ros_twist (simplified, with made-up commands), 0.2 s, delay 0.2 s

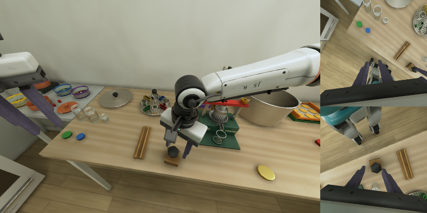R 355 -63 108, 0 0 -100, 62 78 0, 64. L 333 301 277, 0 0 -100, 57 -82 0, 36. Base. Head 0 41. Camera 154 0 501, 75 0 -66, 0 -100 0

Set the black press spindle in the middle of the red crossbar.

right_twist: {linear: {x: 0.019, y: 0.025, z: -0.033}, angular: {x: 0.00, y: 0.00, z: 0.00}}
right_gripper: {position: 0.064}
left_twist: {linear: {x: 0.000, y: 0.000, z: 0.000}, angular: {x: 0.00, y: 0.00, z: 0.00}}
left_gripper: {position: 0.036}
cmd_vel: {linear: {x: 0.000, y: 0.000}, angular: {z: 0.00}}
head: {pan: 0.00, tilt: 0.00}
